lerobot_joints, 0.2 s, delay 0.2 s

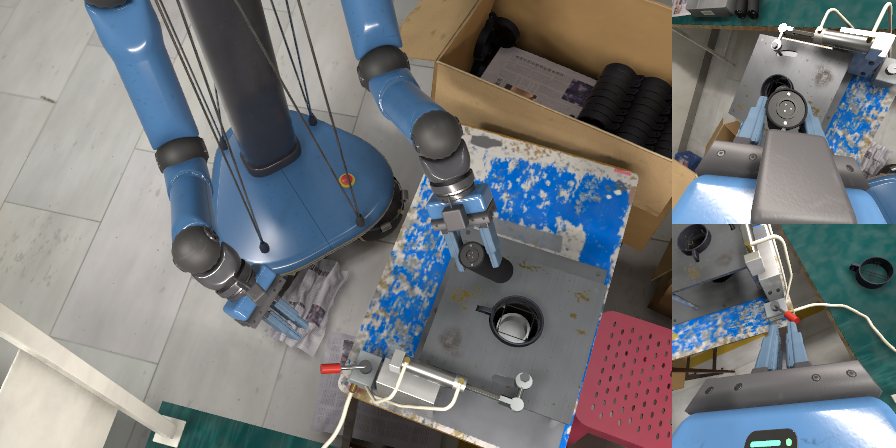R joints 11 19 105 28 -87 147, 647 -222 932, 61 35 -71, 50 -87 0, 12. L joints -13 34 94 -6 -84 -33, 725 89 994, 68 -6 -73, -53 -72 -44, 47. Torso joints 610. Camera 1080 -265 2092, -43 15 -89, 49 86 -9
{"right_j1.pos": 11.2, "right_j2.pos": 19.2, "right_j3.pos": 104.6, "right_j4.pos": 27.8, "right_j5.pos": -87.2, "right_j6.pos": 146.7, "right_grip.pos": 13, "left_j1.pos": -13.0, "left_j2.pos": 33.5, "left_j3.pos": 94.0, "left_j4.pos": -5.5, "left_j5.pos": -84.5, "left_j6.pos": -33.4, "left_grip.pos": 50, "t1.pos": 610.4}

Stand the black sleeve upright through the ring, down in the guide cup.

{"right_j1.pos": 11.2, "right_j2.pos": 19.2, "right_j3.pos": 104.6, "right_j4.pos": 27.8, "right_j5.pos": -87.2, "right_j6.pos": 146.7, "right_grip.pos": 13, "left_j1.pos": -5.8, "left_j2.pos": 41.1, "left_j3.pos": 78.0, "left_j4.pos": 8.2, "left_j5.pos": -71.9, "left_j6.pos": -14.2, "left_grip.pos": 40, "t1.pos": 610.4}
